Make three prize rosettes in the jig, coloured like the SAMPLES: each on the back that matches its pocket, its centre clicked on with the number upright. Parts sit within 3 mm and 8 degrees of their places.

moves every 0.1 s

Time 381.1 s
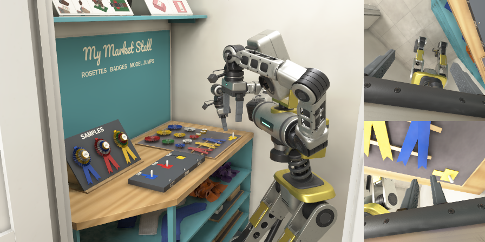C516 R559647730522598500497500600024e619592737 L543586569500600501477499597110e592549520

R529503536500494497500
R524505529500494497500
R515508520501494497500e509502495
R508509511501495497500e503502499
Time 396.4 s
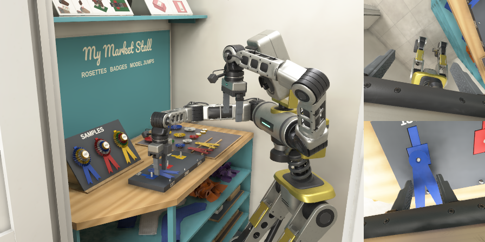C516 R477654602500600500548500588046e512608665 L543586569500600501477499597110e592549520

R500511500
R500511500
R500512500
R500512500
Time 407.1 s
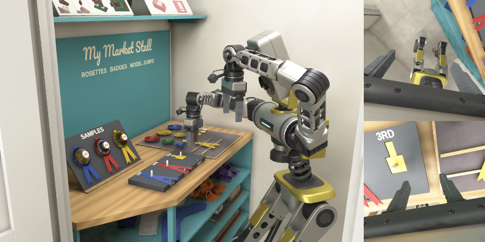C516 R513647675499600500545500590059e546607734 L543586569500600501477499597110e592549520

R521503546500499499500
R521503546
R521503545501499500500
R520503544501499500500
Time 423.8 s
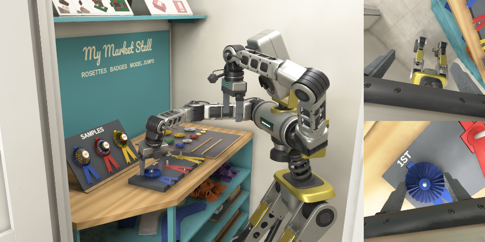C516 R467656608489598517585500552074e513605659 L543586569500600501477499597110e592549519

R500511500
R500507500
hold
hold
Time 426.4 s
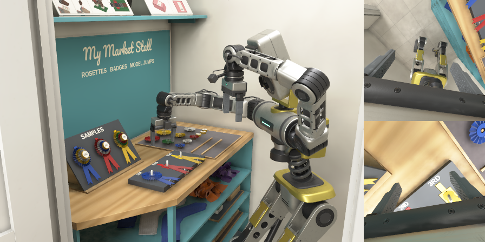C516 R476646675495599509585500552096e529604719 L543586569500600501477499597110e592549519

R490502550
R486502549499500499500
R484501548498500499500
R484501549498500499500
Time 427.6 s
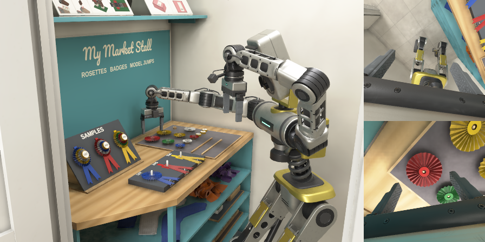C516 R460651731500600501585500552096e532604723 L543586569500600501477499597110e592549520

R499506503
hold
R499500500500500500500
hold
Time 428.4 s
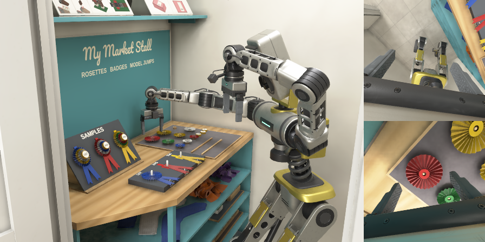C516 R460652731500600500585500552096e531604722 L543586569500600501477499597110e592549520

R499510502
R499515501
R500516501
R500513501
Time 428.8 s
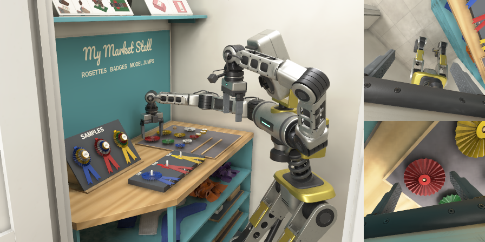C516 R460659732500600500585500552096e531606722 L543586569500600501477499597110e592549520

R500510500
R500505500
hold
R500500500
hold
R500500500500500500478
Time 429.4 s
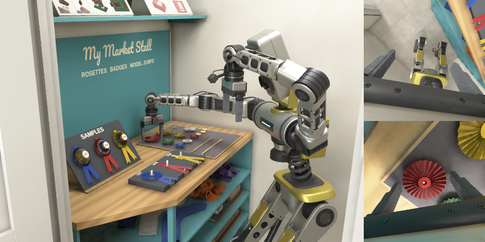C516 R460660732500600500585500552096e531608722 L543586569500600501477499597110e592549520

hold
hold
hold
hold
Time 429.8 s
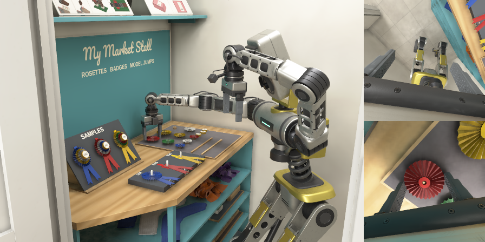C516 R460660732500600500585500552076e531608722 L543586569500600501477499597110e592549520

hold
hold
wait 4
R500499500
R500491500
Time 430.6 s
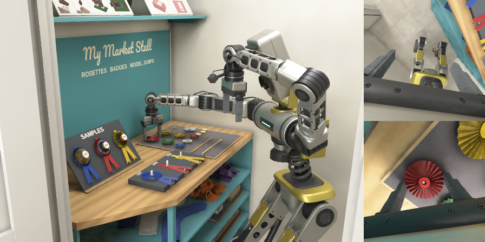C516 R460660732500600500585500552074e531607722 L543586569500600501477499597110e592549520

R500482498
R503473488
R506470477
R509478464
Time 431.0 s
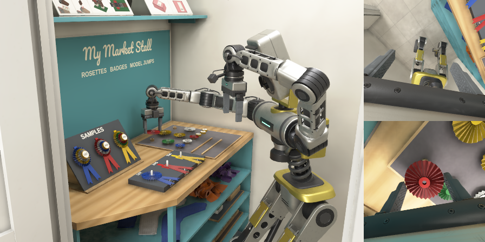C516 R462648725500600500586500552074e533604723 L543586569500600501477499597110e592549520

R512489453
R513496448
R513499447
R513500447
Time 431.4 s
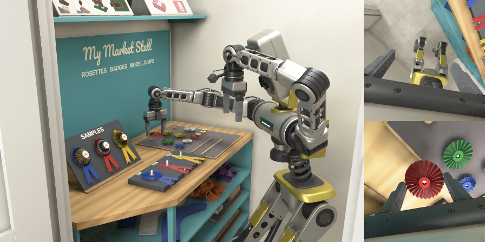C516 R467646702500600501585500552074e534604725 L543586569500600501477499597110e592549520

R513500447
R513500446
R513499447e489498487
R513499447e487498485
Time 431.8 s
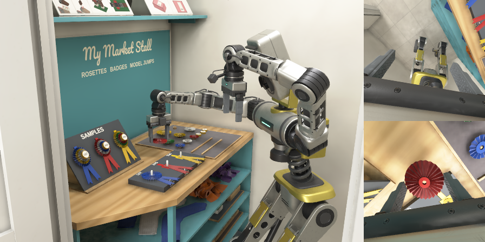C516 R473646678500600501585500552074e530605721 L543586569500600501477499597110e592549520

R513499447e486498482
R513500448
R513500448
R513500448
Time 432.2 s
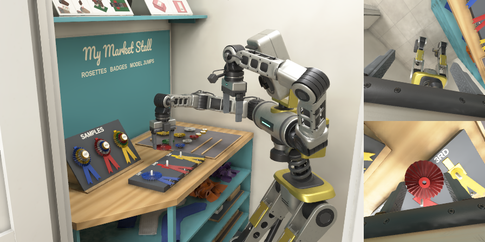C516 R478646654500600501585500552074e523604711 L543586569500600501477499597110e592549520

R512500450
R511502457
R509504465
R506508477
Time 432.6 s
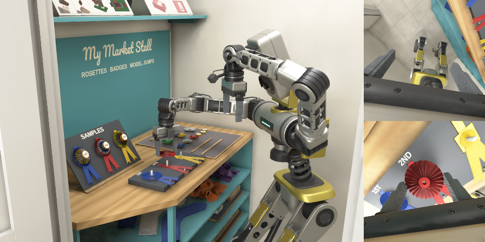C516 R483647637500600501585500552074e517604700 L543586569500600501477499597110e592549520

R503509488
R501506496
R500502499
hold
hold
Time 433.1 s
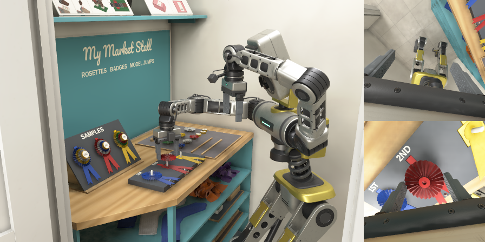C516 R483650635500600500585500552074e516606698 L543586569500600501477499597110e592549520

R499504500
R500508500
R500509500
R500509501
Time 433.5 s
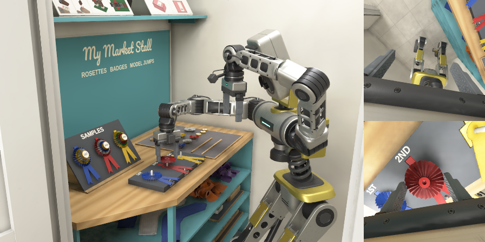C516 R483652635500600500585500552074e517607698 L543586569500600501477499597110e592549520

R500510500
R500511500
R500511500
R500511500
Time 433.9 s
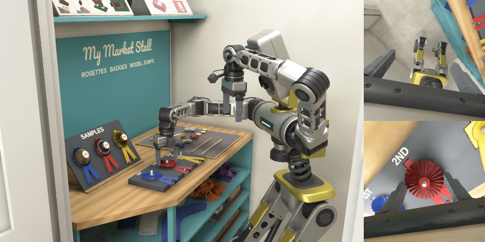C516 R483657635500600500585500552074e517609698 L543586569500600501477499597110e592549520

R500507500
hold
hold
R500499500500500500516
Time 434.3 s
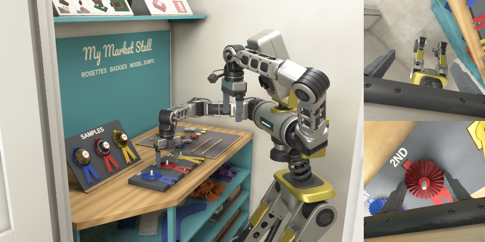C516 R483659635500600500585500552074e517610698 L543586569500600501477499597110e592549520

hold
hold
R500500500
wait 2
R500491500500500500506
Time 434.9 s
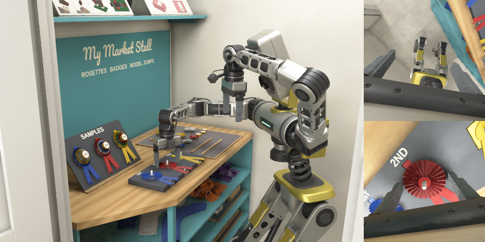C516 R483658635500600500585500552090e517610698 L543586569500600501477499597110e592549520

R500481502
R499472511
R498470523
R497478538
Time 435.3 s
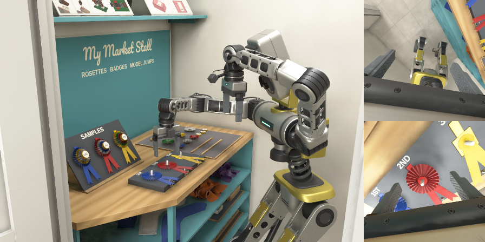C516 R482646642500600500585500552096e518605702 L543586569500600501477499597110e592549520

R496490549501500500500
R496498554
R496501554501500501500
R496502554
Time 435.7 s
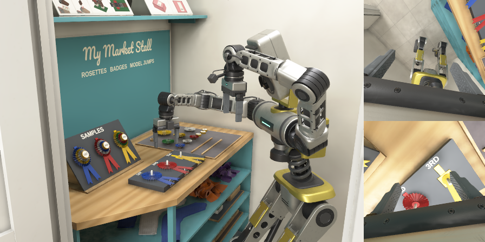C516 R481645666499600501585500552096e527605717 L543586569500600501477499597110e592549520

R495502554e525497528
R495502554501500500500
R496501554
R496501554501500500500
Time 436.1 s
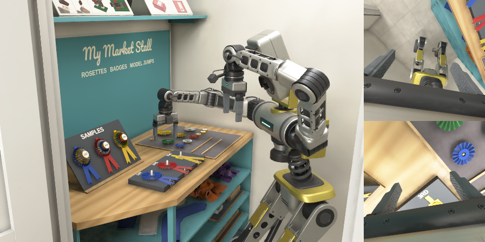C516 R479646690499600502585500552096e537604728 L543586569500600501477499597110e592549520

R495502555501500501500
R496502555
R496502554501500500500
R495502554502500500500
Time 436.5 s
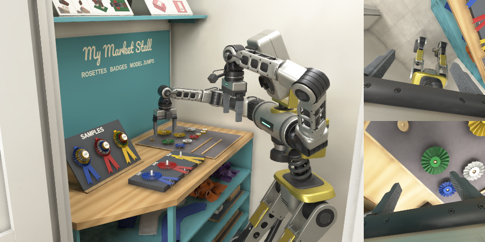C516 R477647715498600503585500552096e545605734 L543586569500600501477499597110e592549520

R495502554
R496501554501500501500
R496501554
R496502553501500501500
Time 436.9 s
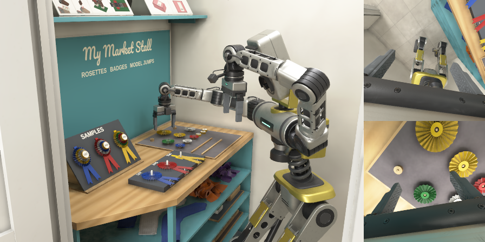C516 R476648739498600504585500552096e548605736 L543586569500600501477499597110e592549520

R496502551
R496504545
R496505536502500501500
R497508523
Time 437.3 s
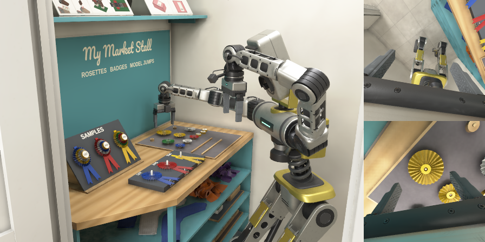C516 R475650757497600505585500552096e545605734 L543586569500600501477499597110e592549520

R498509511
R498507504
hold
R500500500
hold
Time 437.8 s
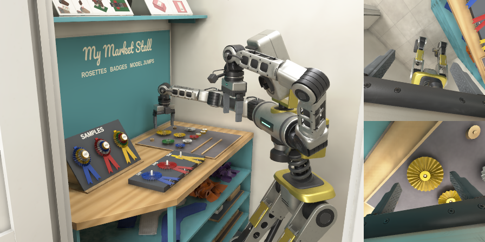C516 R474652759497600506585500552096e544606733 L543586569500600501477499597110e592549520

hold
hold
R500509501
R500518502
R500520502
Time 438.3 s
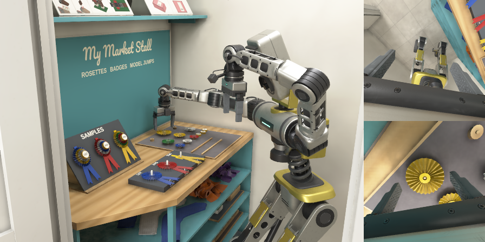C516 R474656759497600506585500552096e544607733 L543586569500600501477499597110e592549520

R500517500
R500509500
R500502500
hold
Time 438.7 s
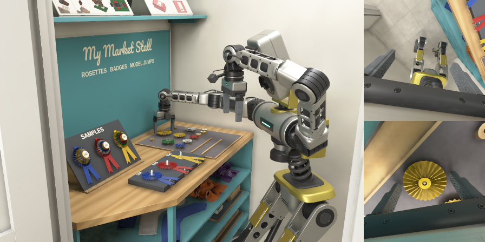C516 R474660759497600506585500552096e544608733 L543586569500600501477499597110e592549520

R500500500
R500500500500500500477
hold
hold
hold
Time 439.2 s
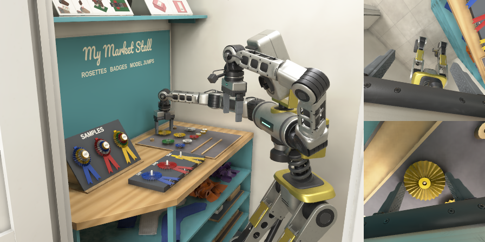C516 R474660759497600506585500552078e544608733 L543586569500600501477499597110e592549520

hold
hold
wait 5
R500499500
R500491500
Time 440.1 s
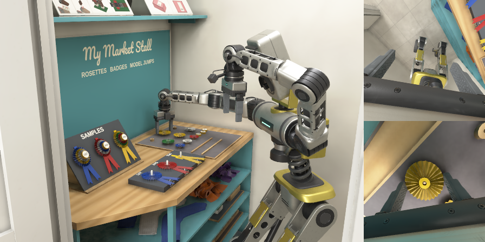C516 R474660759497600506585500552074e544608733 L543586569500600501477499597110e592549520

R500482498
R502474489
R506471477e512490508 Le500500499
R510478464
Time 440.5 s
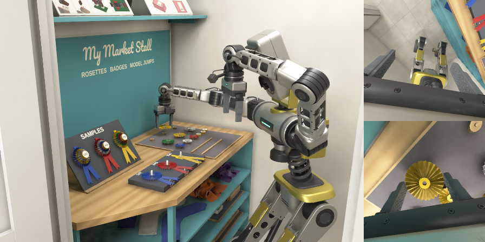C516 R475650754496600506585500552074e547605735 L543586569500600501477499597110e592549520

R512488453
R513495448
R513499447
R514500446
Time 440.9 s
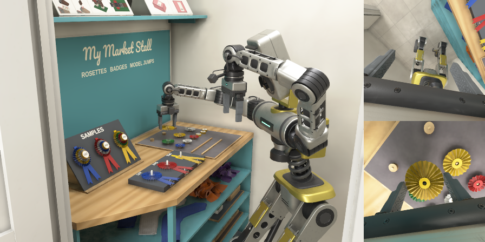C516 R481646732496600506585500552074e553605738 L543586569500600501477499597110e592549520

R513500447
R513500447
R513500446
R513500446
